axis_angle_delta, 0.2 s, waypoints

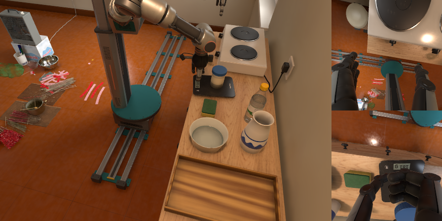R 485 -435 104, 1 0 -100, -11 99 0, 0, tips 0 -1 145, 23 11 109, 0 12 108, -23 11 108. L 589 149 216, 0 0 -100, 0 -100 0, 126, tips 0 76 145, 23 -74 147, 0 -74 147, -23 -74 147. Base. Camera 456 -1326 809, -10 67 -73, 99 15 0

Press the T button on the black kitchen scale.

right position: -0.9 -0.2 3.4; rotation: -0.28 0.95 -0.11 0.4; thumb: 0.0 0.0 0.0; index: 0.0 -0.1 -0.1; middle: 0.0 0.1 0.1; ring: 0.0 0.0 0.0
left position: 0.0 0.0 0.0
base: 0.0 0.0 0.0
